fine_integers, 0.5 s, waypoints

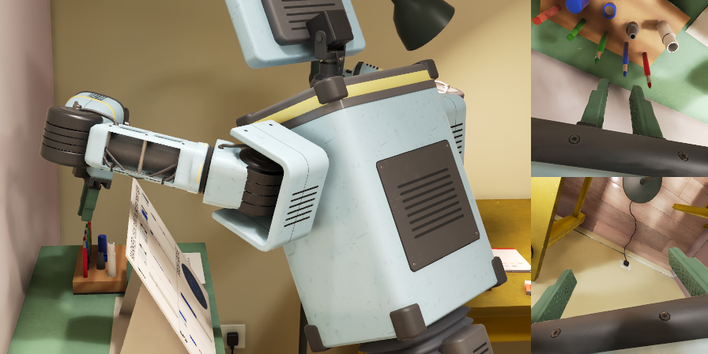R 461 -441 175, -1 0 -100, 0 100 0, 110. L 552 256 158, 11 24 -96, -90 43 1, 26. Base. Camera -867 1301 762, 63 -72 -29, -75 -66 3
46122,-44070,17516,14,-31339,55,11000,55156,25634,15777,-15551,24591,2165,2620,0,0,0

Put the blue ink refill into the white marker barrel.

46122,-44065,17506,15,-31337,55,11000,54703,26010,11178,-15588,24618,1993,2620,-7,1,0
